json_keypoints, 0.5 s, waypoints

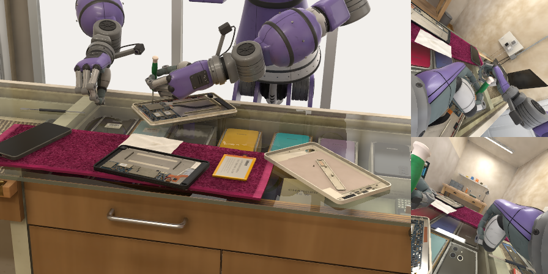R 690 -307 32, 55 16 -82, 83 -5 55, 0, tips 17 40 106, 19 53 108, 7 44 71, -10 41 63. L 591 -212 76, -37 -91 -19, -92 32 23, 2, tips 18 -34 106, 19 -57 108, 6 -45 65, -10 -43 57. Camera 1964 187 538, -90 -18 -39, -20 98 2
{"right": {"points": [623.8, -325.7, 130.0, 681.4, -306.6, 26.0, 698.1, -307.6, 37.0], "thumb": [17.2, 40.4, 105.8], "index": [19.0, 52.5, 107.6], "middle": [6.7, 43.5, 70.9], "ring": [-9.9, 41.0, 62.9]}, "left": {"points": [635.1, -102.6, 98.4, 580.7, -208.2, 78.1, 601.0, -215.4, 73.1], "thumb": [17.8, -33.7, 106.4], "index": [18.8, -56.9, 107.9], "middle": [6.4, -44.6, 64.9], "ring": [-9.8, -42.8, 57.3]}}

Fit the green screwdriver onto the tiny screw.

{"right": {"thumb": [17.3, 41.7, 105.8], "index": [19.0, 51.2, 106.8], "middle": [6.6, 43.7, 71.1], "ring": [-9.9, 41.0, 63.0]}, "left": {"points": [637.6, -101.1, 98.4, 584.1, -207.0, 77.9, 602.6, -213.5, 73.3], "thumb": [17.9, -36.0, 105.2], "index": [19.4, -52.9, 106.0], "middle": [6.4, -44.6, 65.0], "ring": [-9.7, -42.8, 57.4]}}
